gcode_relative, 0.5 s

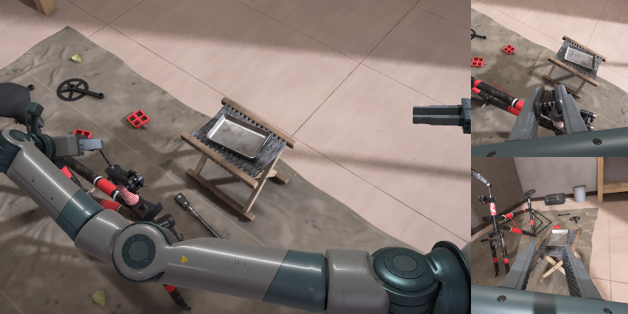R 649 -87 586, 33 91 -26, 85 -41 -33, 45. L 554 814 689, 59 -35 -73, -20 -93 29, 28. Camera -166 537 1596, 58 -7 -81, -11 -99 1

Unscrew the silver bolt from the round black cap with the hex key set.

T2 G91 G1 X-0.8 Y-1.2 Z-4.4 A0.0 B0.0 C0.0 S0.0
